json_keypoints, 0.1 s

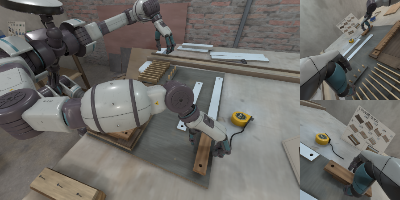R 1041 -154 48, 0 0 -100, 100 2 0, 56, tips 21 20 153, 29 96 155, 5 96 155. L 676 345 185, 0 1 -100, -94 33 0, 54, tips 21 -21 153, 29 -95 155, 6 -95 154. Base. Camera 1013 -480 525, -38 66 -65, 89 44 -8
{"right": {"points": [1041.1, -153.6, 168.1, 1003.0, -154.6, 48.1, 1079.2, -153.2, 48.1], "thumb": [21.1, 19.7, 152.9], "index": [29.5, 96.3, 154.8], "middle": [5.3, 96.4, 154.5]}, "left": {"points": [676.5, 344.4, 305.4, 641.5, 357.6, 185.5, 711.4, 333.1, 185.3], "thumb": [20.9, -20.7, 153.1], "index": [29.5, -95.2, 154.8], "middle": [5.7, -95.3, 154.3]}, "base": [0.0, 0.0, 0.000]}

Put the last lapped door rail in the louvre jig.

{"right": {"points": [1040.9, -153.7, 164.5, 1002.9, -154.7, 44.5, 1079.1, -153.3, 44.5], "thumb": [21.1, 19.4, 152.9], "index": [29.4, 96.5, 154.9]}, "left": {"points": [675.9, 344.5, 305.6, 640.9, 357.7, 185.7, 710.9, 333.1, 185.5], "thumb": [21.0, -20.0, 153.1], "index": [29.5, -95.1, 154.8], "middle": [5.8, -95.2, 154.3]}, "base": [-0.1, 0.0, 0.000]}
